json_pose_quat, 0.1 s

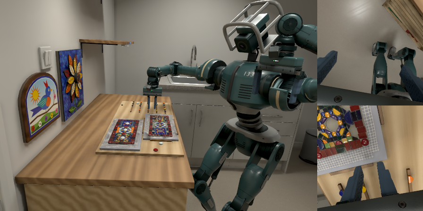R 348 -397 69, 0 0 -100, 84 -55 0, 25. L 329 292 307, 0 0 -100, 0 -100 0, 110. Base. Camera 995 629 449, -54 -79 -29, -84 55 5
{"right": {"position": [0.348, -0.397, 0.069], "rotation": [0.001, -0.880, -0.475, -0.003], "gripper": 0.025}, "left": {"position": [0.329, 0.292, 0.307], "rotation": [0.000, 1.000, 0.000, 0.000], "gripper": 0.110}, "base": [0.000, 0.000, 0.000]}

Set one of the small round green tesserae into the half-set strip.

{"right": {"position": [0.338, -0.447, 0.069], "rotation": [0.003, -0.942, -0.335, 0.000]}}
